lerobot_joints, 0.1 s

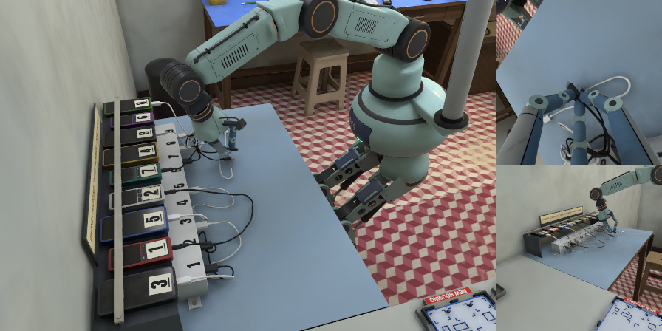R joints -17 53 48 -5 94 -5, 525 159 49, -38 -16 -91, 83 37 -41, 6, tips 0 -16 147, 8 5 147, -6 5 146. Torso joints 203. Base. Camera 659 923 672, -18 -73 -66, -97 25 0
{"j1.pos": -17.4, "j2.pos": 52.9, "j3.pos": 47.8, "j4.pos": -5.4, "j5.pos": 93.6, "j6.pos": -5.1, "grip.pos": 5, "thumb_x.pos": 0.0, "thumb_y.pos": -16.3, "thumb_z.pos": 147.3, "index_x.pos": 8.2, "index_y.pos": 4.8, "index_z.pos": 146.5, "middle_x.pos": -6.5, "middle_y.pos": 4.6, "middle_z.pos": 146.4, "t1.pos": 203.3, "forward.pos": 0.0, "left.pos": 0.0, "turn_left.pos": 0.0}

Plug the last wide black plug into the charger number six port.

{"j1.pos": -16.5, "j2.pos": 52.5, "j3.pos": 48.3, "j4.pos": -2.3, "j5.pos": 93.6, "j6.pos": 1.5, "grip.pos": 0, "thumb_x.pos": 0.0, "thumb_y.pos": -14.0, "thumb_z.pos": 146.4, "index_x.pos": -3.4, "index_y.pos": 1.5, "index_z.pos": 140.6, "middle_x.pos": 2.4, "middle_y.pos": 2.2, "middle_z.pos": 142.3, "t1.pos": 203.3, "forward.pos": 0.2, "left.pos": 0.0, "turn_left.pos": 0.0}
